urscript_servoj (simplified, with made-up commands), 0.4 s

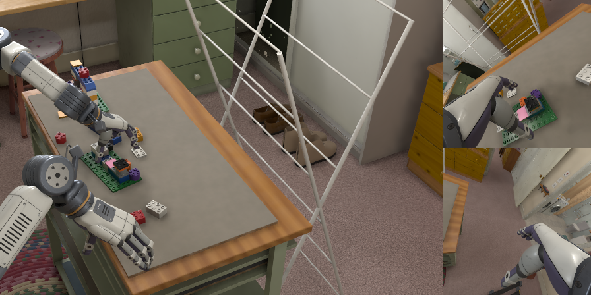R joints 94 30 -69 94 -118 95 -123, 615 -107 295, 0 0 -100, 100 0 0, 96, tips 15 -12 123, 21 106 124, 4 106 125, -13 107 122, -28 104 102. L joints 88 83 -95 120 49 -80 86, 481 443 103, 0 0 -100, -73 -69 0, 96, tips 15 12 123, 24 -105 124, 7 -105 126, -10 -40 66, -22 -40 59. Torso joints 695. Base. Camera 855 -947 1214, -5 79 -61, 100 9 4
right: servoj([1.6407, 0.5316, -1.2001, 1.6447, -2.0554, 1.6520, -2.1418])
right: rq_move(0)
right: set_thumb([0.015, -0.012, 0.123])
right: set_index([0.021, 0.106, 0.124])
right: set_middle([0.004, 0.106, 0.125])
right: set_ring([-0.013, 0.107, 0.122])
right: set_little([-0.028, 0.104, 0.102])
left: servoj([1.5399, 1.4501, -1.6593, 2.1020, 0.8583, -1.3956, 1.5032])
left: rq_move(0)
left: set_thumb([0.015, 0.012, 0.123])
left: set_index([0.024, -0.105, 0.124])
left: set_middle([0.007, -0.105, 0.126])
left: set_ring([-0.010, -0.040, 0.066])
left: set_little([-0.022, -0.040, 0.059])
set_torso([0.695])
set_base([0.000, 0.000, 0.0000])

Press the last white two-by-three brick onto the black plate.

right: servoj([1.6402, 0.5315, -1.2004, 1.6433, -2.0557, 1.6509, -2.1428])
left: servoj([1.5348, 1.4227, -1.6597, 2.0903, 0.8544, -1.4072, 1.5256])
left: rq_move(51)
left: set_thumb([0.015, -0.006, 0.124])
left: set_index([0.024, -0.094, 0.125])
left: set_middle([0.007, -0.094, 0.125])
left: set_little([-0.021, -0.039, 0.060])
set_base([0.000, 0.000, -0.0003])
